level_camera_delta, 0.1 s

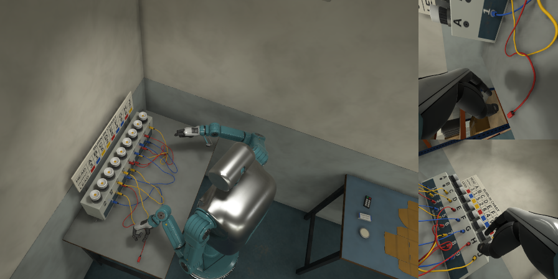R 16 1479 982, -69 70 18, -72 -63 -27, 13, tips 15 27 124, 16 66 126, 6 44 74. L -149 1631 402, -6 80 -60, 99 -1 -11, 12, tips 15 -28 124, 16 -66 126, 6 -43 74. Base. Camera 1726, 11 83 54, 99 -14 0

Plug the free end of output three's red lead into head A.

R500500500t500500501i500500500m500500500 L508513470481514504501t500500500i500500500m500500500
